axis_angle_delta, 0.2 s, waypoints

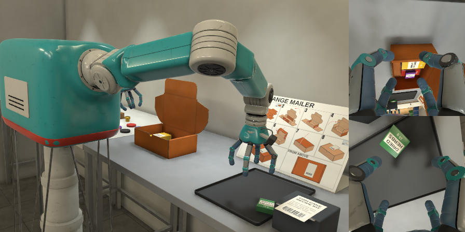R 330 -549 117, 0 0 -100, -27 96 0, 102, tips 0 -58 123, 58 0 123, 0 58 123, -57 0 123. L 453 183 166, 13 -34 -93, 73 66 -14, 56, tips 0 35 123, 35 0 123, 0 -35 123, -35 0 123. Base. Camera -454 -991 448, 70 68 -21, 71 -71 4

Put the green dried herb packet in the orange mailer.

right position: -0.3 -5.0 -0.3; rotation: -0.11 0.14 0.98 1.5; gripper: 10.2; thumb: 0.0 0.0 0.0; index: 0.0 0.0 0.0; middle: 0.0 0.0 0.0; ring: 0.0 0.0 0.0
left position: 0.0 0.0 0.0; gripper: 5.7; thumb: 0.0 0.0 0.0; index: 0.1 0.0 0.0; middle: 0.0 0.0 0.0; ring: 0.0 0.0 0.0
